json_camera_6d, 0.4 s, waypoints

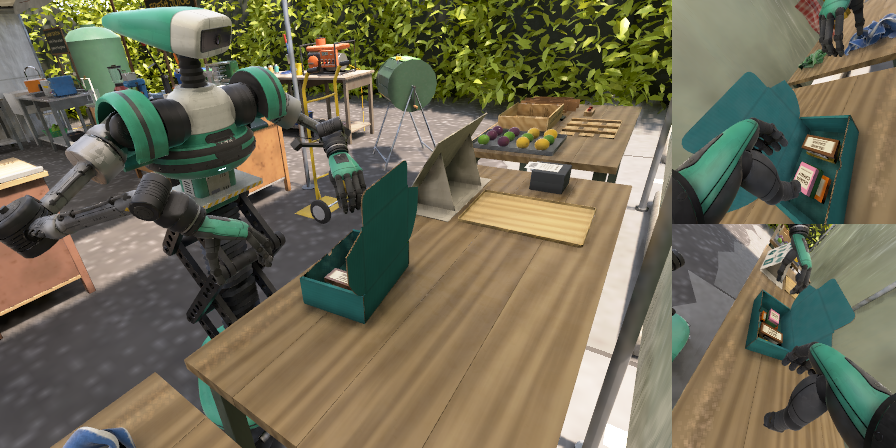R -188 88 770, 21 90 38, 81 -38 45, 75, tips 15 2 125, 21 92 126, 4 92 125, -13 93 122, -28 94 107. L 21 -48 1002, 15 96 25, -22 -21 95, 54, tips 15 -13 124, 21 -81 125, 4 -82 126, -12 -82 122, -27 -85 109. Base. Camera 618, -9 -88 -46
{"right": {"position": [-0.188, 0.088, 0.770], "rotation": [-0.545, -0.213, 0.811, 0.812, -0.376, 0.447], "gripper": 0.075, "thumb": [0.015, 0.002, 0.125], "index": [0.021, 0.092, 0.126], "middle": [0.004, 0.092, 0.125], "ring": [-0.013, 0.093, 0.122], "little": [-0.028, 0.094, 0.107]}, "left": {"position": [0.021, -0.048, 1.002], "rotation": [-0.965, 0.194, -0.176, -0.216, -0.213, 0.953], "gripper": 0.054, "thumb": [0.015, -0.013, 0.124], "index": [0.021, -0.081, 0.125], "middle": [0.004, -0.082, 0.126], "ring": [-0.012, -0.082, 0.122], "little": [-0.027, -0.085, 0.109]}, "base": [0.000, 0.000, 0.000]}

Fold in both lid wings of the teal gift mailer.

{"right": {"position": [-0.149, 0.067, 0.774], "rotation": [-0.650, -0.044, 0.759, 0.687, -0.462, 0.561], "gripper": 0.079, "thumb": [0.015, -0.001, 0.125], "index": [0.021, 0.094, 0.126], "middle": [0.004, 0.094, 0.125], "ring": [-0.013, 0.093, 0.122], "little": [-0.028, 0.096, 0.107]}, "left": {"position": [0.050, -0.075, 1.005], "rotation": [-0.978, 0.189, 0.091, 0.054, -0.191, 0.980], "gripper": 0.063, "thumb": [0.015, -0.008, 0.124], "index": [0.021, -0.085, 0.125], "middle": [0.004, -0.086, 0.126], "ring": [-0.012, -0.087, 0.122], "little": [-0.027, -0.088, 0.109]}, "base": [0.000, 0.000, 0.000]}
